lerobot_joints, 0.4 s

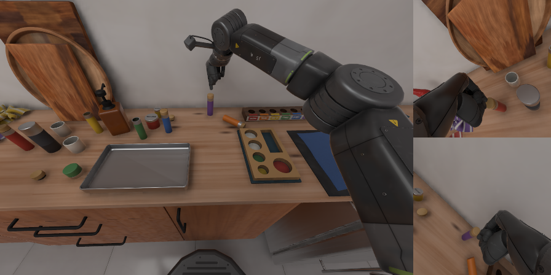R joints 113 7 -87 49 -101 72 -148, 690 -19 161, -1 0 -100, 98 21 -1, 0, tips 21 44 80, 17 48 125, 6 44 74, -10 40 66, -22 39 60. L joints 103 74 -62 51 76 -79 -11, 499 690 144, 0 0 -100, -97 -26 0, 0, tips 22 -44 82, 17 -48 124, 6 -43 75, -10 -40 66, -22 -39 60. Torso joints 205. Base. Head 0 37. Camera 146 3 411, 71 0 -71, 0 -100 0
{"right_j1.pos": 112.7, "right_j2.pos": 7.4, "right_j3.pos": -86.9, "right_j4.pos": 49.5, "right_j5.pos": -100.8, "right_j6.pos": 72.0, "right_j7.pos": -147.6, "right_grip.pos": 0, "right_thumb_x.pos": 20.7, "right_thumb_y.pos": 44.3, "right_thumb_z.pos": 80.3, "right_index_x.pos": 17.1, "right_index_y.pos": 48.1, "right_index_z.pos": 124.6, "right_middle_x.pos": 6.0, "right_middle_y.pos": 43.8, "right_middle_z.pos": 74.5, "right_ring_x.pos": -9.9, "right_ring_y.pos": 39.9, "right_ring_z.pos": 65.9, "right_little_x.pos": -22.0, "right_little_y.pos": 38.7, "right_little_z.pos": 59.8, "left_j1.pos": 102.5, "left_j2.pos": 73.8, "left_j3.pos": -62.1, "left_j4.pos": 51.2, "left_j5.pos": 76.5, "left_j6.pos": -79.4, "left_j7.pos": -10.9, "left_grip.pos": 0, "left_thumb_x.pos": 21.9, "left_thumb_y.pos": -44.2, "left_thumb_z.pos": 81.6, "left_index_x.pos": 17.2, "left_index_y.pos": -47.7, "left_index_z.pos": 124.5, "left_middle_x.pos": 5.9, "left_middle_y.pos": -43.5, "left_middle_z.pos": 74.6, "left_ring_x.pos": -9.9, "left_ring_y.pos": -40.2, "left_ring_z.pos": 66.3, "left_little_x.pos": -22.2, "left_little_y.pos": -38.6, "left_little_z.pos": 60.1, "t1.pos": 205.5, "forward.pos": 0.0, "left.pos": 0.0, "turn_left.pos": 0.0, "pan.pos": 0.0, "tilt.pos": 37.2}

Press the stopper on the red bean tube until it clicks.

{"right_j1.pos": 112.7, "right_j2.pos": 7.4, "right_j3.pos": -86.9, "right_j4.pos": 49.5, "right_j5.pos": -100.8, "right_j6.pos": 72.0, "right_j7.pos": -147.5, "right_grip.pos": 0, "right_thumb_x.pos": 20.7, "right_thumb_y.pos": 44.4, "right_thumb_z.pos": 80.4, "right_index_x.pos": 16.9, "right_index_y.pos": 47.8, "right_index_z.pos": 124.7, "right_middle_x.pos": 6.2, "right_middle_y.pos": 43.3, "right_middle_z.pos": 74.9, "right_ring_x.pos": -10.4, "right_ring_y.pos": 39.7, "right_ring_z.pos": 66.3, "right_little_x.pos": -22.0, "right_little_y.pos": 38.7, "right_little_z.pos": 59.7, "left_j1.pos": 101.6, "left_j2.pos": 74.3, "left_j3.pos": -62.1, "left_j4.pos": 51.8, "left_j5.pos": 77.0, "left_j6.pos": -78.7, "left_j7.pos": -10.8, "left_grip.pos": 0, "left_thumb_x.pos": 20.9, "left_thumb_y.pos": -44.1, "left_thumb_z.pos": 80.4, "left_index_x.pos": 16.7, "left_index_y.pos": -47.4, "left_index_z.pos": 124.6, "left_middle_x.pos": 5.8, "left_middle_y.pos": -43.1, "left_middle_z.pos": 75.2, "left_ring_x.pos": -9.4, "left_ring_y.pos": -39.7, "left_ring_z.pos": 66.2, "left_little_x.pos": -22.1, "left_little_y.pos": -38.6, "left_little_z.pos": 60.0, "t1.pos": 205.5, "forward.pos": 0.2, "left.pos": 0.0, "turn_left.pos": 0.0, "pan.pos": 0.0, "tilt.pos": 37.2}
